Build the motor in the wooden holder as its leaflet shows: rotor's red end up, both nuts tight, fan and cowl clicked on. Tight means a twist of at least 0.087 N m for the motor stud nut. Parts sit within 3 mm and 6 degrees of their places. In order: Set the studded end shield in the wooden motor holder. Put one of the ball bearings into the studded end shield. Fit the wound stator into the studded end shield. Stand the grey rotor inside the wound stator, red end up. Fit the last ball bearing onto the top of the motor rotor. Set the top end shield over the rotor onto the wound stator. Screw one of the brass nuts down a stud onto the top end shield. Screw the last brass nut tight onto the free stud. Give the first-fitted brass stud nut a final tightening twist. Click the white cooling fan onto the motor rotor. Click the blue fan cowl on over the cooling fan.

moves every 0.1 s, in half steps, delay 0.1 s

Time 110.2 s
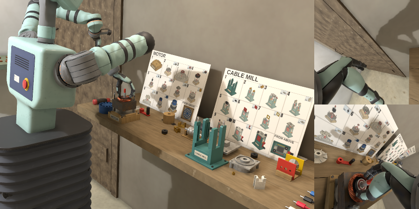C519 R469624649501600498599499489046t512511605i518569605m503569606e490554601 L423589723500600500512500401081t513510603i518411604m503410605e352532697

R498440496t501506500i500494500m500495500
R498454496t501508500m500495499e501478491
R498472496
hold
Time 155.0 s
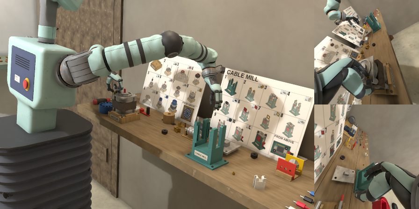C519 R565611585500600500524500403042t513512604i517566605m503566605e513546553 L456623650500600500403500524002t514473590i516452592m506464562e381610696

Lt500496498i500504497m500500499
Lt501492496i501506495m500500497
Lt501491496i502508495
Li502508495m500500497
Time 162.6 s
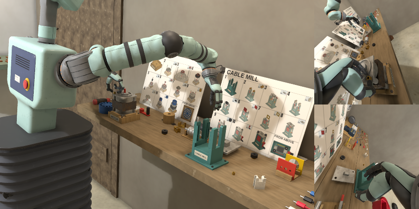C519 R565611585500600500524500403042t513512604i517566605m503566605e513546553 L456623650500600500403500524009t515476591i515445592m505464562e380610696

Lt500495500i501505500
hold
Li501506500
Li500506500
Lt500501500i500505500
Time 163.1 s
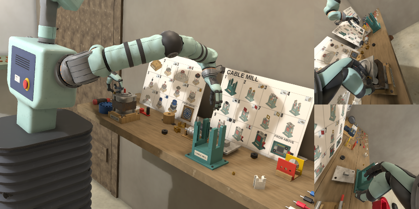C519 R565611585500600500524500403042t513512604i517566605m503566605e513546552 L456623650500600500403500524003t515472591i516450592m505464562e380610696

Lt499504499i500506499
Lt500500498i501503497
Lt500498498i501503497m500499499
L496498500500526500500t501496499i501504498m500500498
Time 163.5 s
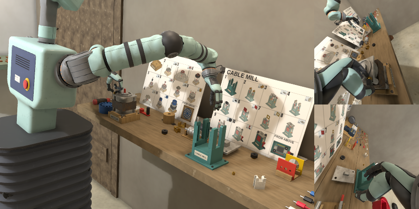C519 R565611585500600500524500403042t513512604i517566605m503566605e513546552 L457623650500600500403500525002t514474590i515454592m505464562e381610696

L495498498500572500500
L497498497500602500500t501497499i501505498m501500497
L497498499500612500500t500496498i501506497
L497500499500614500500m500500498e548456506
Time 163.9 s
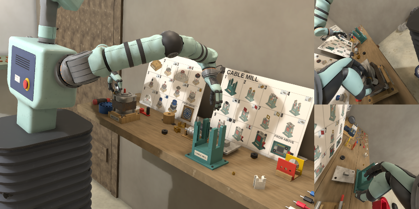C519 R565611585500600500524500403042t513512604i517566605m503566605e513546552 L457623650500600501424499565001t515472590i516454592m505464559e381608697

L497500499497614499500t500495498i500507497m500500498
L497498499498614501500t501494497i501507496m500500498
L497498499500616500500t500493497m500500498
L497498499500616500500t501492497i502508496m500500498
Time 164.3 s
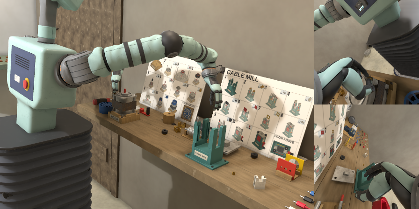C519 R565611585500600500524500403042t513512604i517566605m503566605e513546553 L456623649500600500500500600001t515473590i516454591m505464557e394596698

L497498499500614500500
L497498499500614500500t501491496i501509495m500499498e579416460
L497498499502614499500
L497500499502614499500
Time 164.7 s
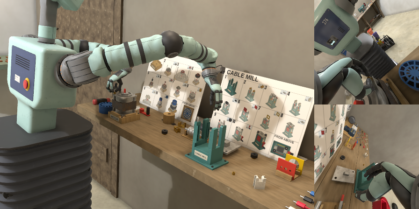C519 R565611585500600500524500403042t513512604i517566605m503566605e513546552 L456623649500600499577501564001t515472590i518454591m505463555e411577692

L497500499502614499500
L497498499502614499500
L497498499500616500500
L497498499501616502500
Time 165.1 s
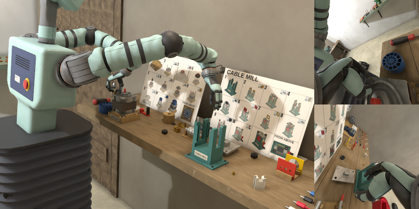C519 R565611585500600500524500403042t513512604i517566605m503566605e513546552 L455623650501600500599499484002t516473590i516454591m505463554e421559681

L497498499503616501500e507450471
L497498499502614499500
L497498499500614500500
L498498501500616500500
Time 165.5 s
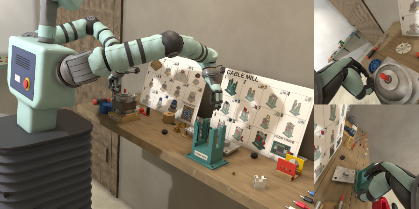C519 R565611585500600500524500403042t513512604i517566605m503566605e513546552 L455623650500600500551500414001t516472590i516454591m505463554e422546676

L498498501500616500500
L497498499500614500500e453478537
L497498499500614500500
L497498499500616500500
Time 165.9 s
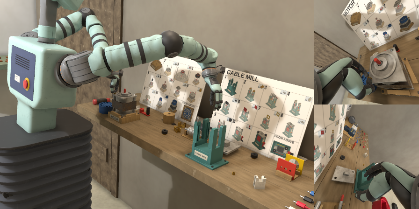C519 R565611585500600500524500403042t513512604i517566605m503566605e513546552 L456623650500600500467500405001t515472590i516454591m505463554e414539680

L497498499500616500500
L497498499500614500500
L497498499500614500500
L496498500499588498500
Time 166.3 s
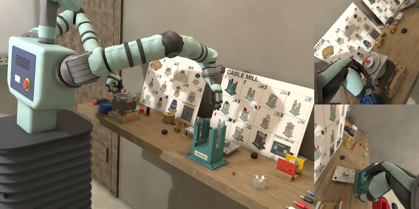C519 R565611585500600500524500403042t513512604i517566605m503566605e513546552 L457623650500600500407500464001t515472590i516454591m505463554e398538692

L496498500499542498500
L496498500499512498500
hold
L496498500500500500500
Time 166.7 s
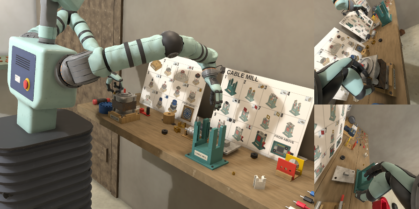C519 R565611585500600500524500403042t513512604i517566605m503566605e513546552 L457623650500600500400500504001t515472590i516454592m505463554e390539696

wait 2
L494496500t500495498i501505498
Lt500500499i500501500
Lt500501500i500499500
L496496502500492500500t500503500i500498499
L496494502500452500500t500504500i500498499
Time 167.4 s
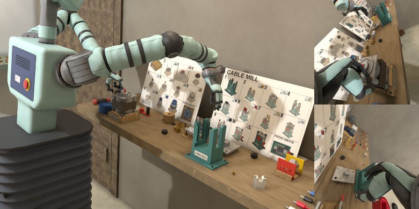C519 R565611585500600500524500403042t513512604i517566605m503566605e513546552 L457623650500600500400500504002t515472590i516453592m505463554e389539696

L496492500500412500500t500504500i500496499e560492468
L497492499500392500500t500504500i499493500m500501504e581484451
L497494497503388501500t500501500m500501506
L497496497503386501500m500501506
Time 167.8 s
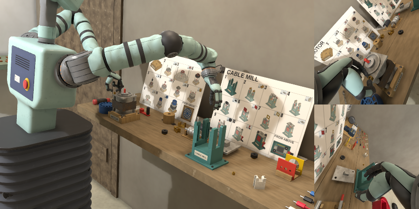C519 R565611585500600500524500403042t513512604i517566605m503566605e513546552 L456622651500600499413499450008t515476590i516449591m505463554e400537691

L497498497502386499500t499499500m500500505
L495498498502388499500
L495498498503388501500
L495498498501386502500
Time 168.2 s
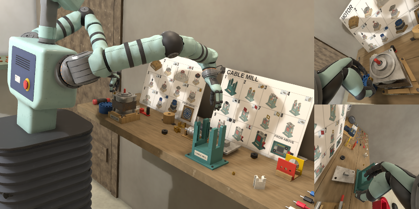C519 R565611585500600500524500403042t513512604i517566605m503566605e513546552 L456622650501600499481499402009t515476590i515445591m505464561e415538679

L496498495501388502500m500500501e533544486
L497498497500388500500
L497498497500390500500
L497498499500390500500
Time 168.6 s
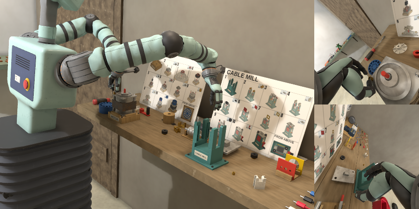C519 R565611585500600501524500403042t513512604i517566605m503566605e513546552 L456622650500600500563500422009t514476590i515445591m505464562e422547676

L497498499500390500500e494564531
L497500499500390500500
L497502499500388500500
L499502498500388500500
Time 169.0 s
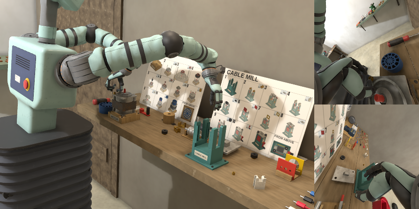C519 R565611585500600500524500403042t513512604i517566605m503566605e513546552 L456622649500600500600500496009t514476590i515445591m505464562e420560682

L500502500500390500500e447592549
L498504501500390500500
L499504503499396498500
L498500501499436498500
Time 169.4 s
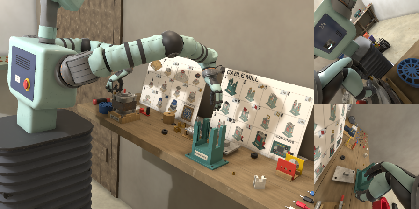C519 R565611585500600500524500403042t513512604i517566605m503566605e513546552 L456623649499600500569500572009t514476590i515445591m505464562e409579693

L497498499499478498500
hold
hold
hold
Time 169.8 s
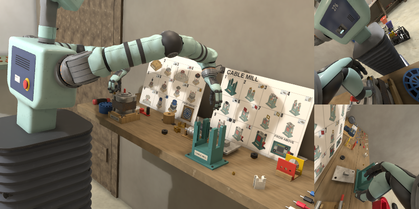C519 R565611585500600500524500403042t513512604i517566605m503566605e513546552 L456623649500600500545500589009t514476590i515445591m505464562e403586696

L496498502500500500500
hold
L496498502
hold
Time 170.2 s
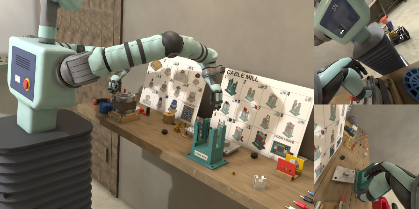C519 R565611585500600500524500403042t513512604i517566605m503566605e513546552 L456623649500600500545500589009t514476590i515445591m505464562e403586696

hold
Lt500498500i500502500
Lt500496500i500505500
hold
Lt500497500i500505500
